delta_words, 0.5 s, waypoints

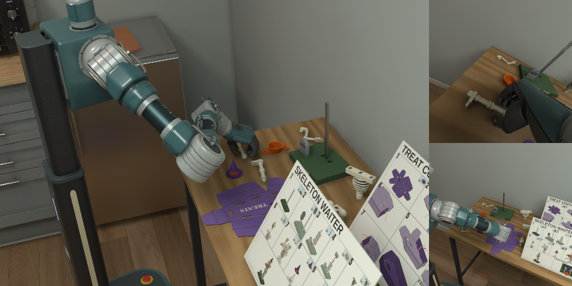R 4 1066 1714, 0 98 22, 98 -5 19, 27, tips 15 26 124, 21 67 125, 4 68 125, -13 68 122, -27 70 109. Base. Camera 1903, -4 51 86, 100 8 0

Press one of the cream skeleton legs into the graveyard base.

R right 0 close 18t500509500i500492500m500490500r500490500l500489500 B500500500
